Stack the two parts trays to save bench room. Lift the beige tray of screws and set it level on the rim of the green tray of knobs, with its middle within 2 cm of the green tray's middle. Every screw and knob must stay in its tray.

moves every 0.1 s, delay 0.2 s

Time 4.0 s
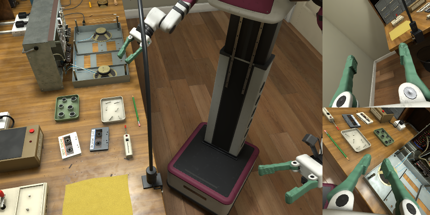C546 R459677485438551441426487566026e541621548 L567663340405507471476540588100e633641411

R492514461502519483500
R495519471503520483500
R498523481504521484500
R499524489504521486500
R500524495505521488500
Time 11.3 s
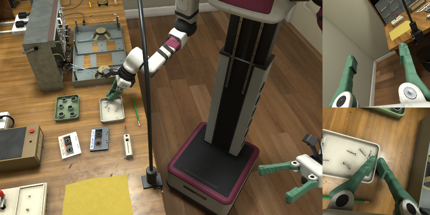C546 R446706461445583490481500598001e523648503 L567663340405507471476540588100e633641411

R498487500
R496482500
R494481501
R492483501
R494490500
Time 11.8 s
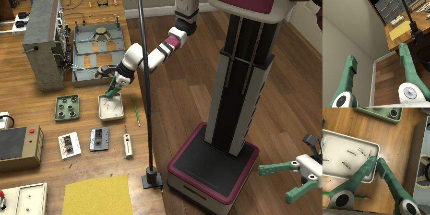C546 R446700461445583490481500598001e522648504 L567663340405507471476540588100e633641411

hold
hold
hold
R488500500
R475501501
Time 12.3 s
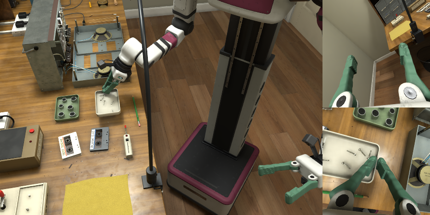C546 R443696461445583490481500598001e520648505 L567663340405507471476540588100e633641411

R463501502
R456501502
R454501502
R456500503
R465500502
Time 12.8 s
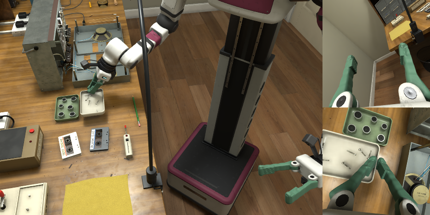C546 R426697462445583490481500598001e505646506 L567663340405507471476540588100e633641411

R476500501
R489499501
hold
R501500500
hold
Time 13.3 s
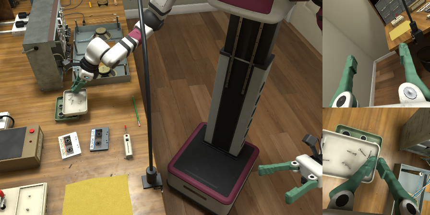C546 R412697463445583490481500598001e491642504 L567663340405507471476540588100e633641411

R498500500
R490501500499501500500
R482502500
R480503500
R482505500500500501500
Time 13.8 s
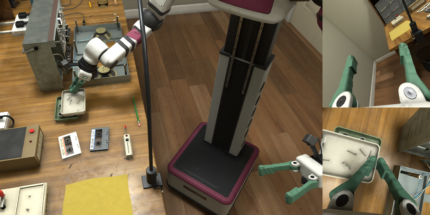C546 R409697463445583490482501598001e490641503 L567663340405507471476540588100e633641411

R489506500
R495506500
R498505500
R500503500
hold
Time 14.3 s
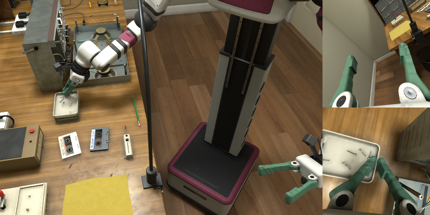C546 R402700463444583490482500598001e484639498 L567663340405507471476540588100e633641411

hold
R500500500
hold
R500500500500500500510
R500500500500500500509
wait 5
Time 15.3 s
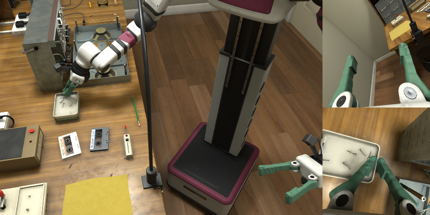C546 R402701463445583489482501598001e484639498 L567663340405507471476540588100e633641411

hold
hold
hold
R500499500
R501493500
R503485501500500500540
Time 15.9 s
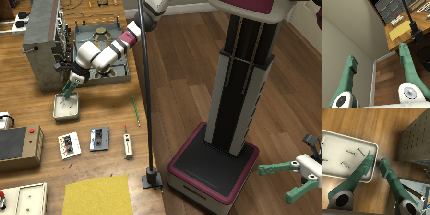C546 R402701463444582489482501598015e484639498 L567663340405507471476540588100e633641411

R510476502500500500540
R517470504500500500540
R523465505500500500540
R525463505500500500540
R521469504500500500540
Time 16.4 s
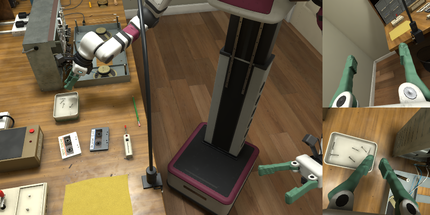C546 R408689464444582489482501598016e486639505 L567663340405507471476540588100e633641411

R515478503500500499534
R508489501
R502497500
hold
hold
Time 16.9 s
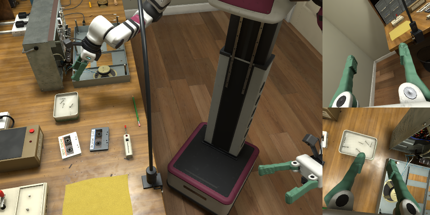C546 R416677465445583489482501598057e489638514 L567663340405507471476540588100e633641411

R500499500
hold
hold
hold
hold
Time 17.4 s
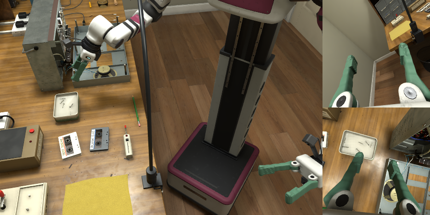C546 R416677465445583489482501598060e489638514 L567663340405507471476540588100e633641411

hold
hold
hold
hold
hold
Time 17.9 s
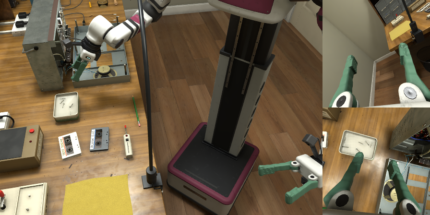C546 R416677465445583489482501598060e489638514 L567663340405507471476540588100e633641411

hold
hold
hold
hold
hold
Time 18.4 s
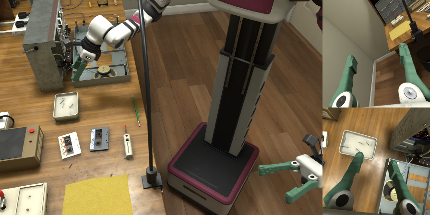C546 R416677465445583489482501598060e489638514 L567663340405507471476540588100e633641411

done
